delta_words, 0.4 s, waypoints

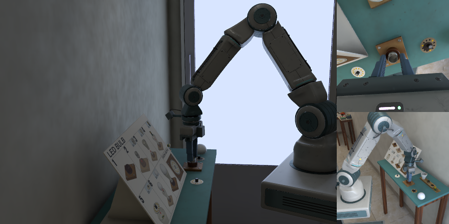R 73 469 1345, 1 100 1, 42 -1 91, 32. Camera 1276, -1 22 98, 100 3 0

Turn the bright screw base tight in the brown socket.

R down 1 cw 10 close 20
